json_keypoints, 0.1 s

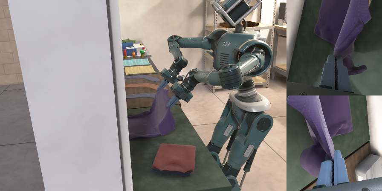R 449 -142 974, 66 0 -75, 75 -1 66, 2. L 450 135 975, 65 -14 -75, -76 -7 -65, 2. Base. Camera 752 1541 1555, -11 -93 -34, -99 14 -5
{"right": {"points": [370.4, -141.4, 1064.5, 441.0, -141.9, 966.8, 457.9, -142.0, 981.6]}, "left": {"points": [372.2, 152.2, 1064.8, 441.6, 134.1, 968.0, 458.4, 135.6, 982.3]}, "base": [0.0, 0.0, 0.000]}

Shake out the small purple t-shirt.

{"right": {"points": [341.6, -142.5, 1035.2, 410.0, -142.8, 936.1, 425.5, -142.9, 948.8]}, "left": {"points": [343.4, 151.2, 1036.2, 410.9, 134.0, 938.0, 426.8, 135.3, 950.8]}, "base": [0.1, 0.1, 0.000]}
